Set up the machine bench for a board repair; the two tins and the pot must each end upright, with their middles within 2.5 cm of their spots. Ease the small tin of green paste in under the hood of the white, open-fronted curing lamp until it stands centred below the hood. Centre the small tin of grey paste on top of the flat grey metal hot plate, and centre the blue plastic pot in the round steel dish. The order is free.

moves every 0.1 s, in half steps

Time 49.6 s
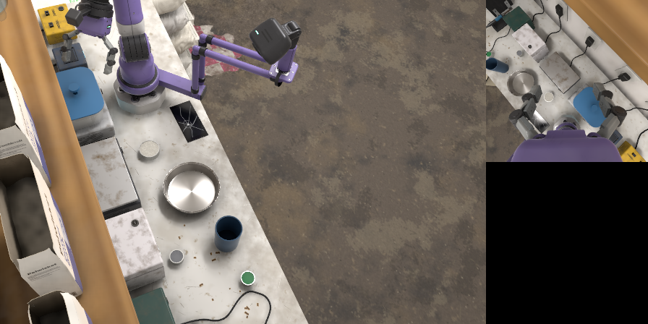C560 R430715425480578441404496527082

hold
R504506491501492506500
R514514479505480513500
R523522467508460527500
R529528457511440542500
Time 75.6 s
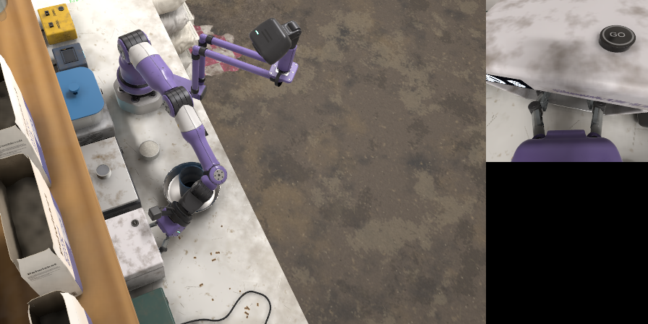C560 R463798354435553446439505579052

R549472523500492500530
R554464521500488500500
R554460516500488500500
R542466511500492500500
R524474507500496500500
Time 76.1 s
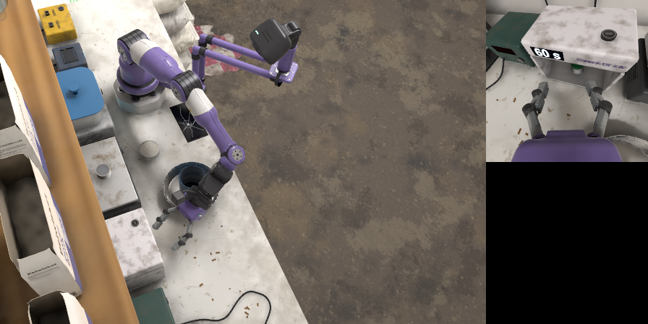C560 R476789359440553440432505573072

R511486503
hold
hold
hold
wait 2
R505486497500494500500
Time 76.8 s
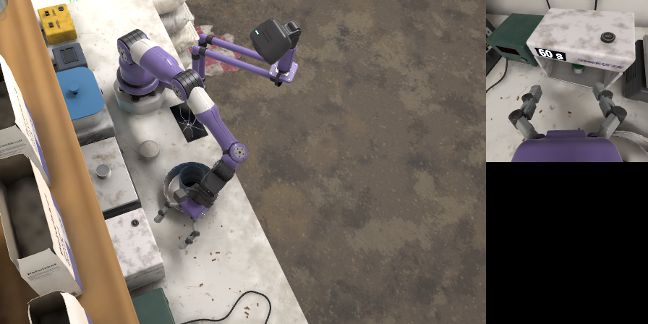C560 R477788359440553440431505573082

R513468491500488500500
R521450484500482500500
R526436481500476500500
R528432480500476500500
R526434481500478500500
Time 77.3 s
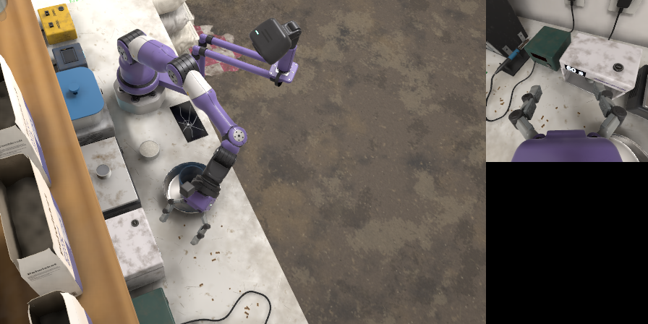C560 R483772355453553430419505558082

R520450487500482500500
R513468491500488500500
R506484494498494501500
hold
hold
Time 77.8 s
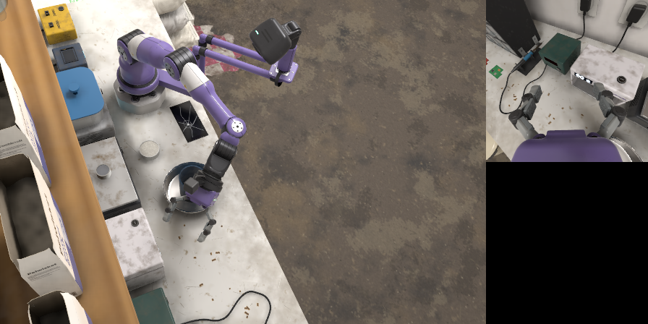C560 R486765353458553426414505551082

hold
hold
hold
hold
hold
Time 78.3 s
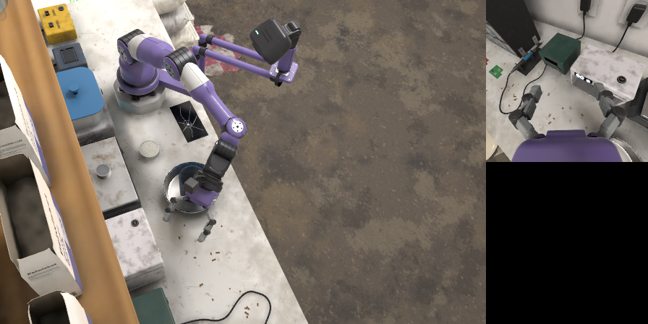C560 R486766353458553426414505551082

hold
hold
hold
hold
hold
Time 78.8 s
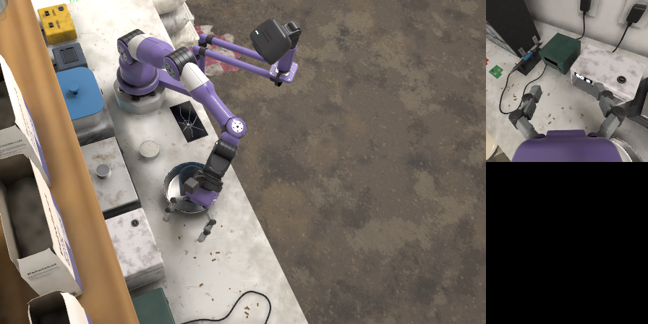C560 R486766353458553426414505551082

done
